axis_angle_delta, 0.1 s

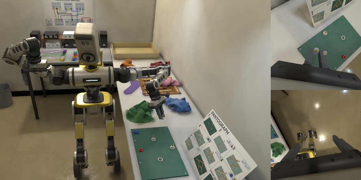R 330 -269 422, 0 0 -100, 0 -100 0, 110. L 350 425 155, 36 30 -89, 64 -77 0, 19. Base. Camera 1413 27 999, -84 17 -51, 17 98 5

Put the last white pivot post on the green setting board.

right position: 0.0 0.0 0.0
left position: 1.1 -0.3 0.0; rotation: 0.00 0.00 -1.00 0.5; gripper: 0.0
base: 0.0 0.0 0.0
